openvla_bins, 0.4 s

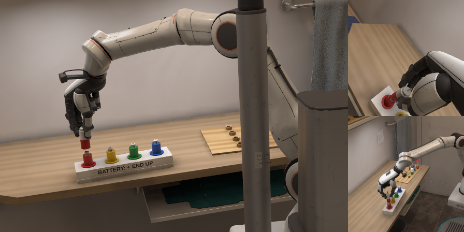R -271 45 1485, 8 95 31, -60 -20 77, 19, tips 21 47 177, 34 87 178, 9 87 178, -15 60 80, -31 59 72. Camera 639, -8 -95 -31

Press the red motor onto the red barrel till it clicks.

130 138 131 128 128 128 8 128 128 128 128 128 128 128 128 128 128 128 128 128 128 128
